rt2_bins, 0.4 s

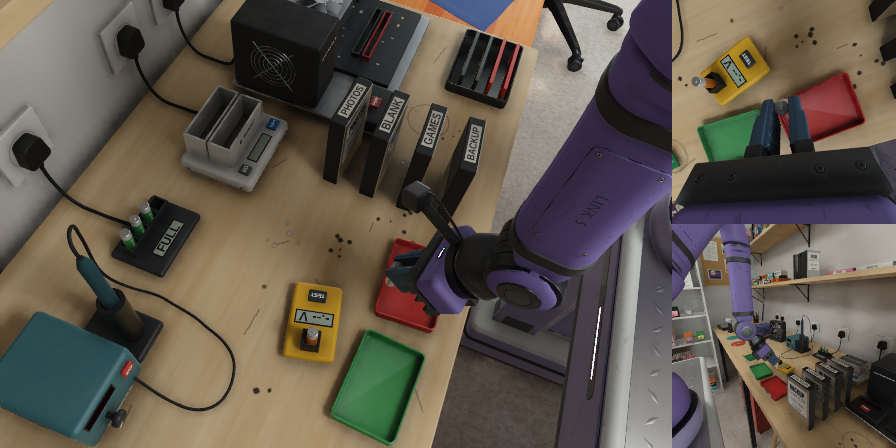R 606 118 114, 56 -11 -82, -20 -98 0, 13. Camera 637 439 719, 11 -50 -86, -93 -36 9

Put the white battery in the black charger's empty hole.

0 187 124 142 128 127 182 255
